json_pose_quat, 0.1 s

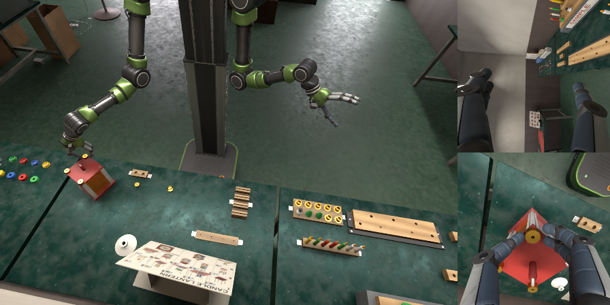R 511 -509 186, -2 2 -100, -43 90 2, 29, tips 0 -24 146, 12 22 147, -12 22 146. L 339 664 512, 49 86 -14, -8 -12 -99, 126, tips 0 75 145, 12 -74 147, -12 -74 147. Base. Camera 1081 280 1176, -58 -6 -81, -14 99 3
{"right": {"position": [0.511, -0.509, 0.186], "rotation": [0.009, 0.218, -0.976, -0.010], "gripper": 0.029, "thumb": [0.000, -0.024, 0.146], "index": [0.012, 0.022, 0.147], "middle": [-0.012, 0.022, 0.146]}, "left": {"position": [0.339, 0.664, 0.512], "rotation": [0.633, -0.730, 0.196, -0.167], "gripper": 0.126, "thumb": [0.000, 0.075, 0.145], "index": [0.012, -0.074, 0.147], "middle": [-0.012, -0.074, 0.147]}, "base": [0.000, 0.000, 0.000]}

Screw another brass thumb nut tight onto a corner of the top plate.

{"right": {"position": [0.513, -0.511, 0.187], "rotation": [-0.001, 0.310, -0.951, 0.000], "middle": [-0.012, 0.021, 0.146]}, "left": {"rotation": [0.633, -0.730, 0.196, -0.168]}}
